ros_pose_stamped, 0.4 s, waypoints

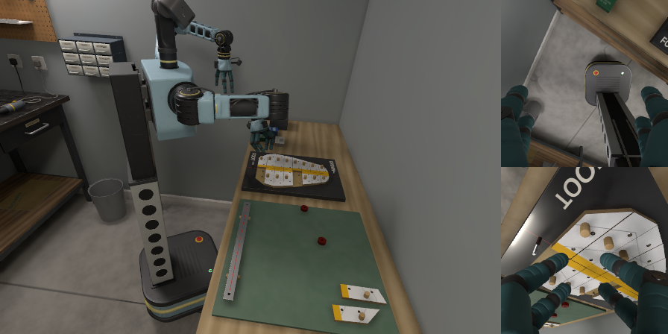R 421 -101 98, 10 -43 -89, 97 23 0, 31, tips 19 -24 131, 19 24 131, -19 23 131, -19 -23 131. L 342 230 292, 0 0 -100, 0 -100 0, 112, tips 19 66 131, 19 -66 131, -19 -66 131, -19 66 131. Base. Camera -98 -1049 678, 36 76 -54, 91 -40 5
right_pose: {position: {x: 0.4206, y: -0.1013, z: 0.0978}, orientation: {x: 0.606, y: 0.762, z: -0.141, w: 0.180}}
right_gripper: {position: 0.0314}
right_thumb: {thumb_x: 0.0186, thumb_y: -0.0239, thumb_z: 0.1312}
right_index: {index_x: 0.0186, index_y: 0.0237, index_z: 0.1310}
right_middle: {middle_x: -0.0186, middle_y: 0.0230, middle_z: 0.1307}
right_ring: {ring_x: -0.0186, ring_y: -0.0231, ring_z: 0.1310}
left_pose: {position: {x: 0.3424, y: 0.2296, z: 0.2925}, orientation: {x: 1.000, y: 0.001, z: -0.001, w: 0.001}}
left_gripper: {position: 0.1117}
left_thumb: {thumb_x: 0.0186, thumb_y: 0.0661, thumb_z: 0.1310}
left_index: {index_x: 0.0186, index_y: -0.0661, index_z: 0.1310}
left_middle: {middle_x: -0.0186, middle_y: -0.0661, middle_z: 0.1310}
left_ring: {ring_x: -0.0186, ring_y: 0.0662, ring_z: 0.1310}
base: {forward: 0.0000, left: 0.0000, turn_left: 0.000}

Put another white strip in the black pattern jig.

right_pose: {position: {x: 0.4045, y: -0.1691, z: 0.1082}, orientation: {x: 0.791, y: 0.564, z: -0.192, w: 0.136}}
right_gripper: {position: 0.0312}
right_thumb: {thumb_x: 0.0188, thumb_y: -0.0241, thumb_z: 0.1304}
right_index: {index_x: 0.0186, index_y: 0.0239, index_z: 0.1311}
right_middle: {middle_x: -0.0186, middle_y: 0.0232, middle_z: 0.1306}
right_ring: {ring_x: -0.0186, ring_y: -0.0229, ring_z: 0.1308}
left_pose: {position: {x: 0.3423, y: 0.2293, z: 0.2926}, orientation: {x: 1.000, y: 0.001, z: -0.001, w: 0.001}}
base: {forward: -0.0001, left: -0.0001, turn_left: 0.000}
